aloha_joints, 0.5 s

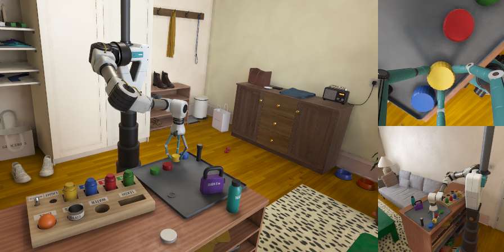R joints 72 25 -110 119 61 -76 -79, 389 14 34, 0 0 -100, -100 -2 0, 46, tips 0 -29 198, 26 15 199, -25 15 199. Torso joints 446. Base. Camera 1262 -1061 738, -56 75 -35, 78 62 8
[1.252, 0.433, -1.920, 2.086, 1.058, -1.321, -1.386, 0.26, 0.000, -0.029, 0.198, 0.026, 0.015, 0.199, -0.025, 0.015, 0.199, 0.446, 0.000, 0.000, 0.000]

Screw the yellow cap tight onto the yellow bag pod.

[1.366, 0.710, -1.913, 2.315, 1.119, -1.345, -1.444, 0.18, 0.000, -0.015, 0.195, 0.005, 0.004, 0.193, -0.005, 0.003, 0.192, 0.446, 0.000, 0.000, 0.000]
